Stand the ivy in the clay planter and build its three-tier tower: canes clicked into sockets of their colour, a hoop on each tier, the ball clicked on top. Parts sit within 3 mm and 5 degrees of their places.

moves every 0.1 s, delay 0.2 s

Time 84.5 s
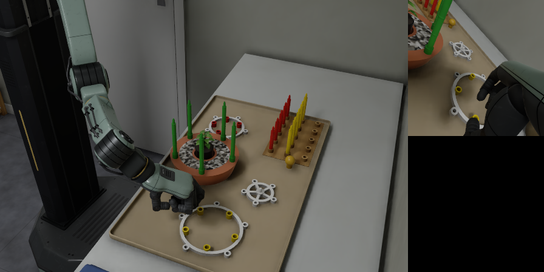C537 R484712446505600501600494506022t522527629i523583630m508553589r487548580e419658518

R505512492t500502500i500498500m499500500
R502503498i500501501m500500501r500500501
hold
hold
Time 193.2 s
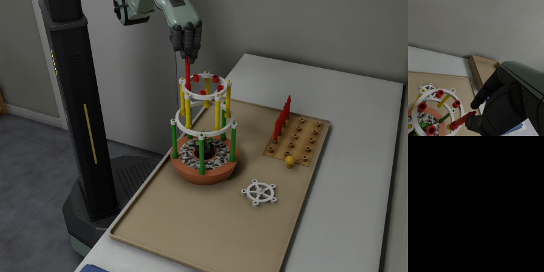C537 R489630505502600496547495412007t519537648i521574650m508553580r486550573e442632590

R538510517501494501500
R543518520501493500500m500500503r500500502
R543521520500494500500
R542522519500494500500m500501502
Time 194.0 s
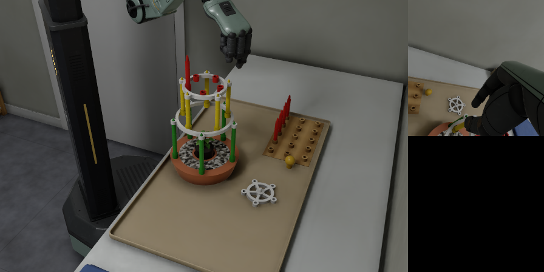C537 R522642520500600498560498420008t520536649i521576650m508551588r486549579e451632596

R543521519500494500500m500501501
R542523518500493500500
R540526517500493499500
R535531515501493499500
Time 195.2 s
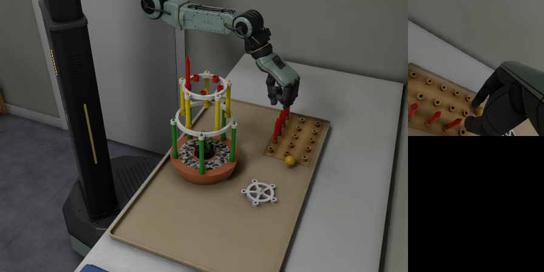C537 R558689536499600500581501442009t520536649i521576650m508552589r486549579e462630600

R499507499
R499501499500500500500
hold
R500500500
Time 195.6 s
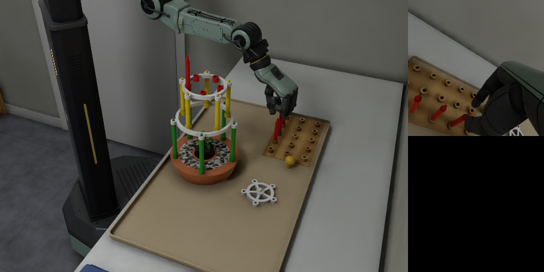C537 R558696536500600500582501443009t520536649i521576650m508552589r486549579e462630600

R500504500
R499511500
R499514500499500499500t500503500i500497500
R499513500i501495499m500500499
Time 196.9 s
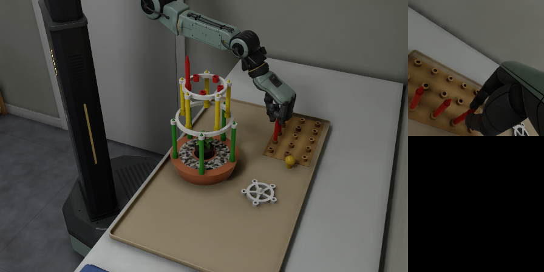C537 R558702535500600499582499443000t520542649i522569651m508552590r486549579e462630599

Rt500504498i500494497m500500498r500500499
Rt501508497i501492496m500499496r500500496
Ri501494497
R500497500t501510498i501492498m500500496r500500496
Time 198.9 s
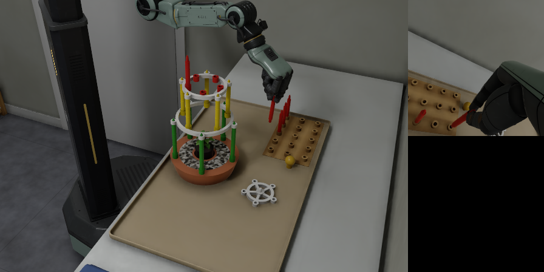C537 R551676531502600498572497431000t519544649i522565651m508554576r486552567e458632602

R479452487499515500500
R478451487499512501500
R477451488499508501500
R477451488
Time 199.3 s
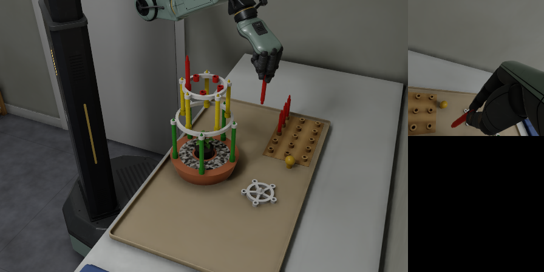C537 R542655525503600496554495416000t519544649i522565651m508554576r486552567e458632600

R476452488500500500500
R475452489500498500500
R474454489
R471457486499498501500
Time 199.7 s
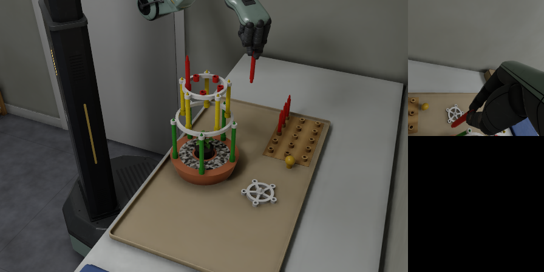C537 R532633520503600494548494413000t519544649i522565651m508554576r486552567e460629594

R467463481499498500500
R462479474
R460495469500500500500
R462510468500501500500
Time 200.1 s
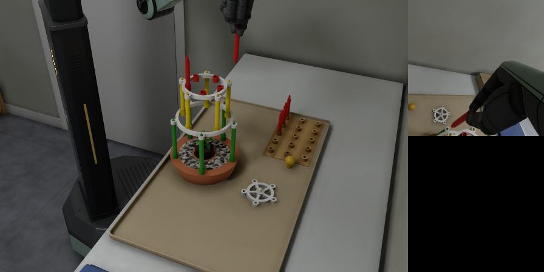C537 R519615513503600493551492414000t519544649i522565651m508554576r486552567e461624584

R467519470499502500500
R476523478
R485520487
R493512494
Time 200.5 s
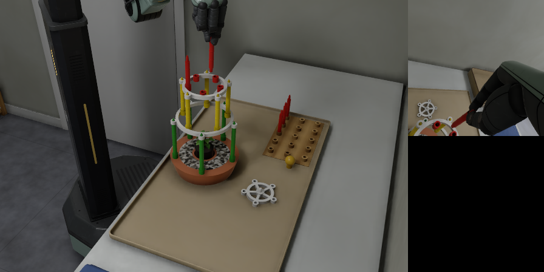C537 R502617499504600493550492414000t519544649i522565651m508554576r486552567e452625579

hold
hold
hold
hold
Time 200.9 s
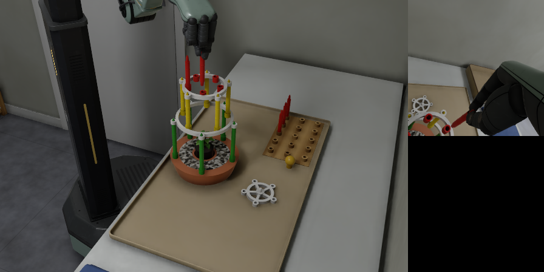C537 R498623495504600493549492413000t519544649i522565651m508554576r486552567e448627580

R501505501
R501510502500500499500
R500510502
R500508501
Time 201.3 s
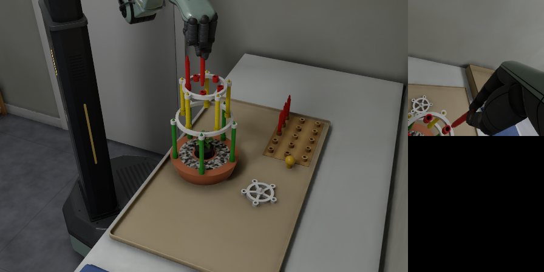C537 R498624496504600492549492413000t519544649i522565651m508554576r486552567e448627581

R500508501
R500507501
R500504500
hold
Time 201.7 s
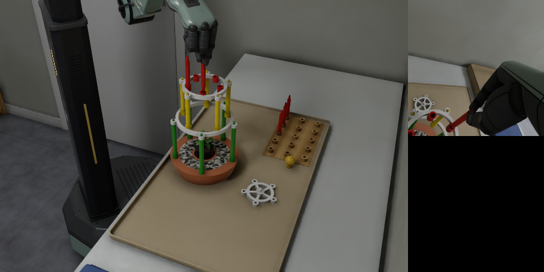C537 R498628496504600492549491413000t519544649i522565651m508554576r486552567e447629583

hold
R500504500t502509497i502489496r500500501
R500509500t503514495i503484494m500500501
R499511500t503515495
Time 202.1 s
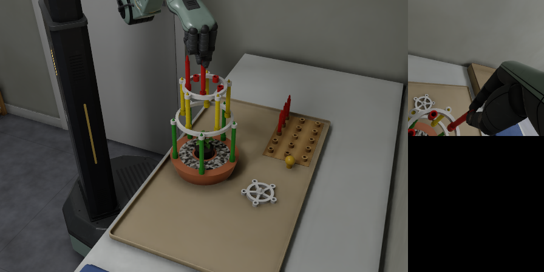C537 R498629496504600492549491413000t519544649i522565651m508554576r486552567e447629584

R499511500m501500500
R500514501i502484494m500500499
R500517501t501515495r500500499
R501517500
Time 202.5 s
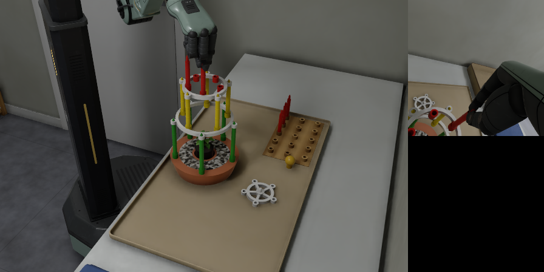C537 R498632496505600491549490414000t520545648i523565651m508554577r486552568e446630585

R500515500
R500510500502500501500
R501504500t502512497i502485495r500500501
R501499500
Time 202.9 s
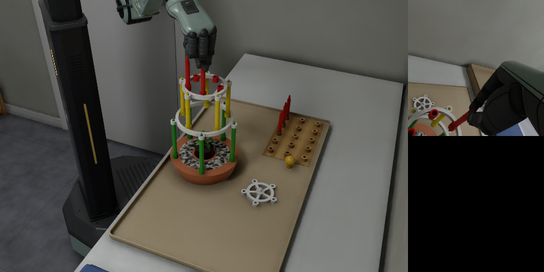C537 R498632496506599491549489414000t518546648i522565651m508554576r486552567e446630586

R500496500t503514496i503484494m500500501
R500496501
Rt502516495
hold
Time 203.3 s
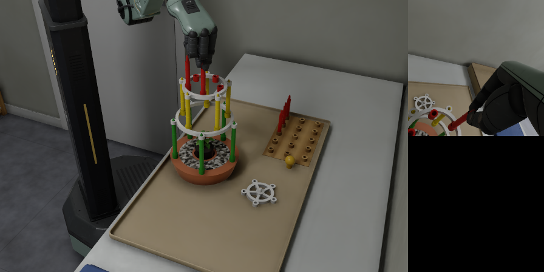C537 R498631496505600492549491413000t519545649i522565651m508554576r486552568e446630585

R500499500
hold
hold
hold
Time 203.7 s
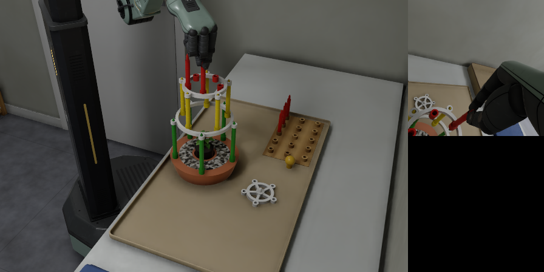C537 R498630496505600492549491413000t519545649i522565651m508554577r486552568e446629585

R499501500t501508497i501492497
R499502500t500499500i500499500
R500502500i500501500
hold
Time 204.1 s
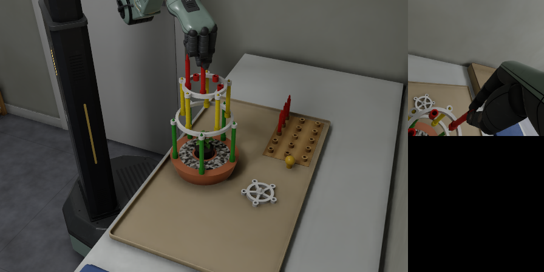C537 R498631496505600492549491413000t519545649i522566651m508554577r486552568e446629585

Rt500499500
Ri500501500
R500498500t500495500i499505500m500500501
R501497502t501493500i499509499m500501504r500498505
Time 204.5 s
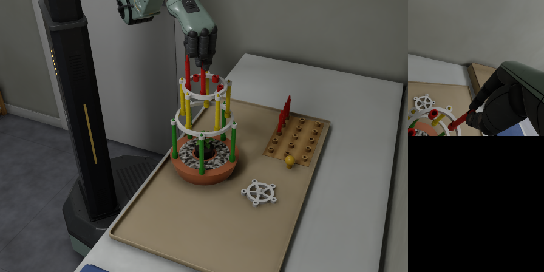C537 R498631496505600492549491413000t519543649i522567651m508554577r486552568e446629585

R509497508500499500500i499508499m500499508r500497508
R519498515501497501500t501498500m500499505r500497508
R529507523501494501500m500497506r500499506
R535517528500493501500i499500500m500499505
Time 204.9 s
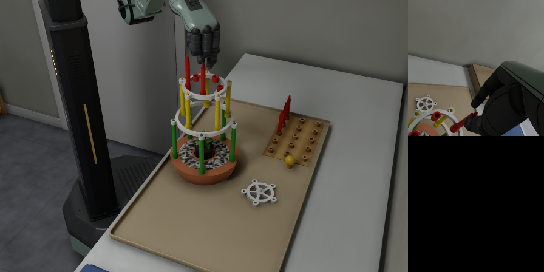C537 R501630498505600493550491414009t519536649i521575650m508553583r486549574e447629585

R536524529501493501500m500499504r500500502
R536524529501493500500m500501502
R536525528501493500500m500501502
R536524527501493500500
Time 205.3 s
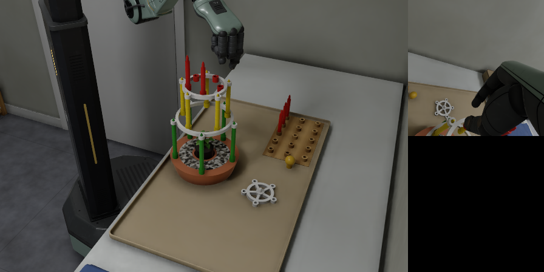C537 R516638511503600494559493420008t520537649i521576650m508552588r486548579e450631591

R536525528501493500500
R536525528501494500500
R536524528501494501500
R535524528501493501500
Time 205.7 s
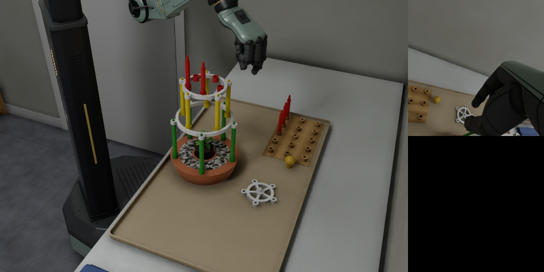C537 R533649523503600496567495426009t520537649i521576650m508553590r486548579e453633598

R535524528501493500500
R536525527501493499500
R534528526501493500500
R531532524501493500500
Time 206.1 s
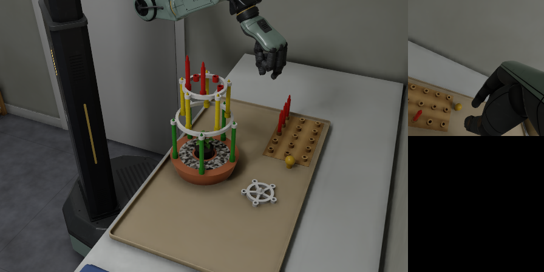C537 R549660536501600498575498434009t520537649i521576650m508553590r486548579e457633602

R525539519501493500500
R518544513501492500500
R510546507501493500500
R504544503500494499500
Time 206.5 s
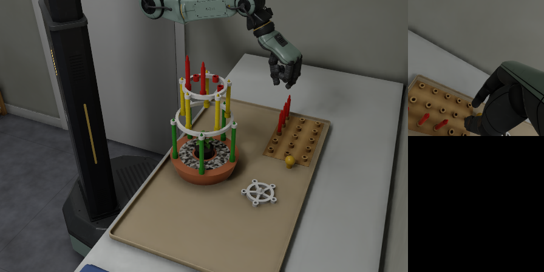C537 R561676546500600499582500442009t520537649i521576650m508553590r486548579e461632604

R501535500500495499500
R499523499500497500500
R499511499
R499504499500500499500
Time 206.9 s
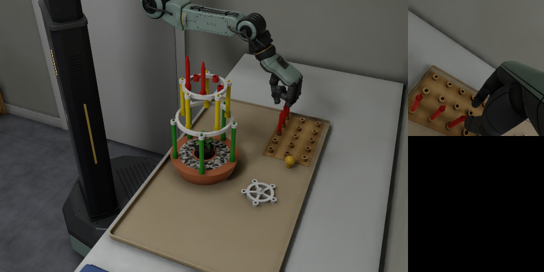C537 R563694547499600500586501450009t520537649i521576650m508553590r486548579e462631604

hold
hold
R500506500
R499513500t500502500i500499500
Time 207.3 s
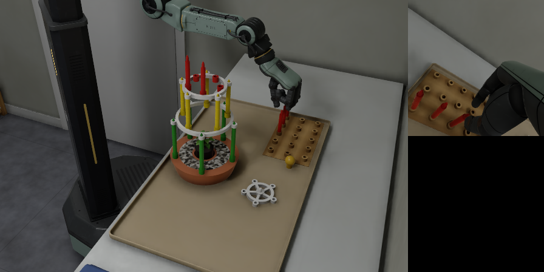C537 R563696547500600500587500450009t520537649i521576650m508553590r486548579e462631603

R499514500
R500511500t500506499i501495499m500500498r500500498
R500506500t500501500i500498500m499500500r500500501
Rt500503499i500497499m500500499r501500500
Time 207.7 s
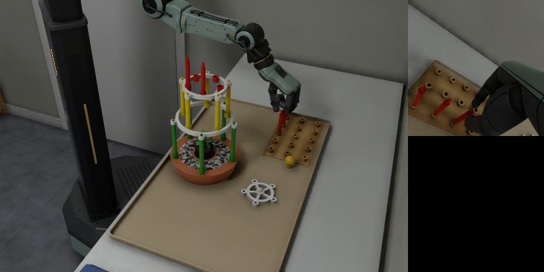C537 R563701547500600500587500450006t520538649i521575650m508553590r486548579e462631603

Rt500498500i500501500m500500501r500500501
Rt499500500i500500501
Rt500503501i500498501
Ri500496500
Rt500505500i501494500
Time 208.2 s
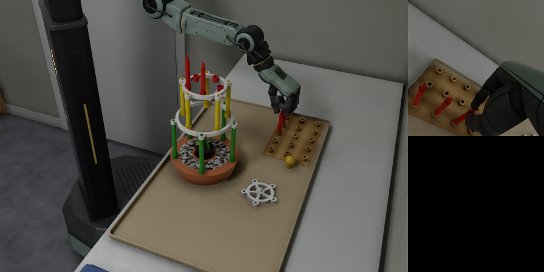C537 R563702547500600500587500450004t520540648i521573650m508553589r486548579e462631603

Rt500506500i501495500
Ri501495500
Rt500503499i500497499
Rt501506497i501493497m500500497r500500497
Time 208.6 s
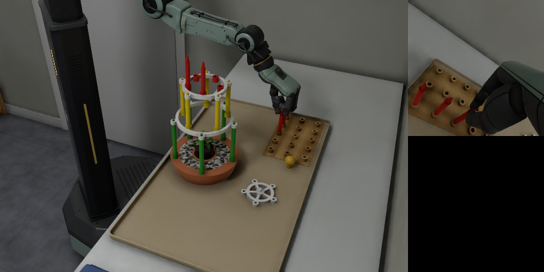C537 R563702547500600500587500450000t520545649i522568651m508553590r486548579e462631603

Rt501508497i501492497m500499496r500500496
R500497500t501509497i501491497m500500496
R500494501i501492498m500500496r500500497
R500490501m500500496r500500497
